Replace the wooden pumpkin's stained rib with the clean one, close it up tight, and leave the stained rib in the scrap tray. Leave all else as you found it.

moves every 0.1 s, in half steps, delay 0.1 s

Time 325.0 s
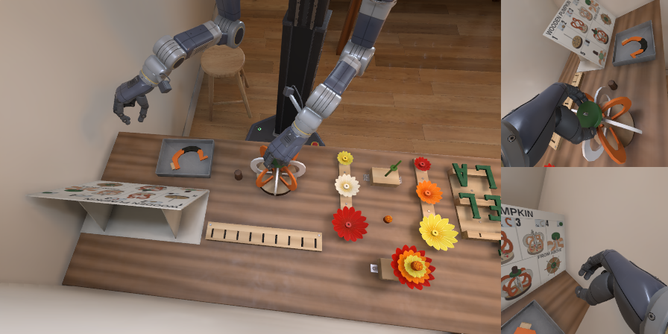C565 R406667372476593473409469474021t516529624i523565626m507564625r490540566l479540559e478659457 L517688347501600500583499556050t515486624i524420625m507421625r490457556l478458551e581660421

R523508495501492502500t499492500i500508500m500509500 L501502502t501486498i499507499m500507499
R548520486502478503500 L501504502t500501500i500499500m500499500
R576532477505464504500 Lt500502500i500498500m500498500
R598540470505454504500 Lt500502500i500497500m500497500
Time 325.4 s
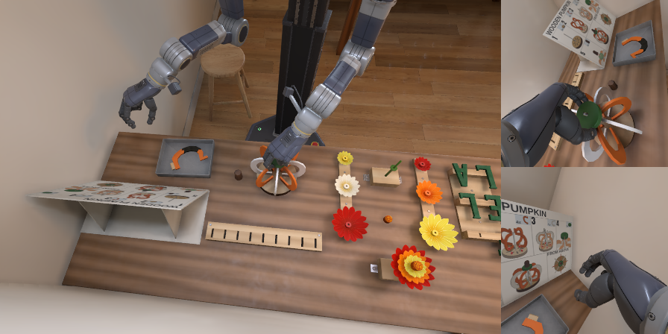C565 R416672369479594472415468459036t514521624i523572626m507573625r490540566l479540559e484659461 L517689347500600500583500556055t515489624i524419625m506420625r490457556l478458551e581660421

R610544467504450507500 L503486501t500503500i500496500m500496500
R613546465504450507500 L503464501t500510499i500490500m500490500r500501504l500501503
R611548466503448505500 L503450498497500502500t500508500i500493500m500492500
R610550467503448505500 L506450494495502503500t500504500i500497500m500496500r500503504l501502506
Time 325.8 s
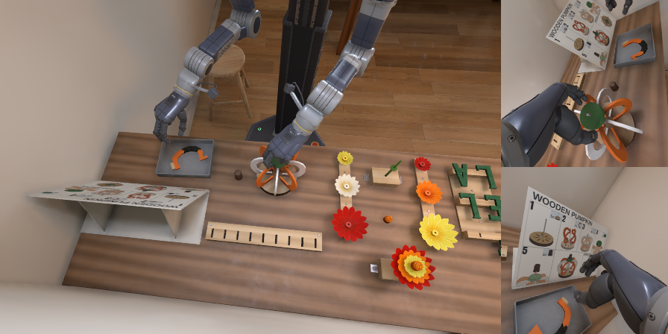C565 R441682362486594468438467429037t514521624i523573626m507573625r490540566l479540559e494658468 L518683346500600499583501556072t515497624i524410625m506411625r490458559l478459553e580660420

R609548466506448506500 L518458479485504510500r500501505l500501504
R612546463510448505500 L532468458473506517500r500501505l500500502
R609544463522448500500 L549476433466510517500r500500504l500500502
R607546462536450496500 L561482413463512517500t501499500
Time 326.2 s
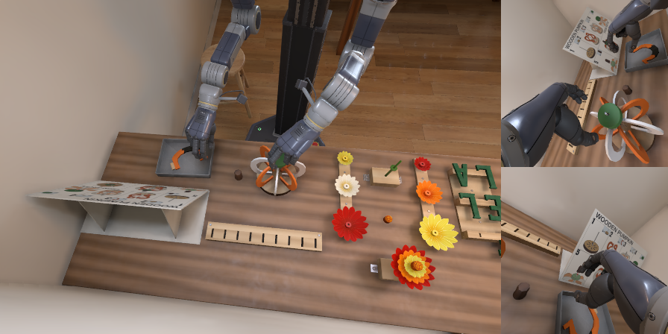C565 R466693354495596474472474408037t514521624i523573626m507573625r490540566l479540559e490659468 L524675336489598482585519550072t514497624i524410625m506411625r490460564l478460557e581660421

R589550464538458497500 L563484402471514507500r500500502
R570558472535466499500 L563484398481514496500r500500501l501500501
R542558485525478498500 L561482399487512491500l501500501
R518552495511492498500 L561482403489512490500
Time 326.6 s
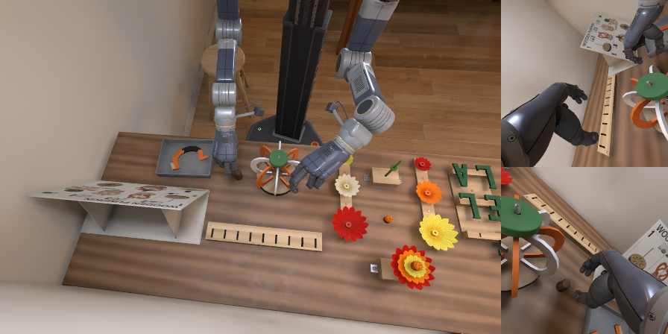C565 R481706349499600499498499400037t514521624i523573626m507573625r490540566l479540559e476659453 L538672313486594467589526538071t515496624i524410625m506411625r490460566l479461559e575658408

R506534501502498499500 L560482409491512489500l500500501
L558482413491510489500
L548484426492508491500
L534488445493506493500
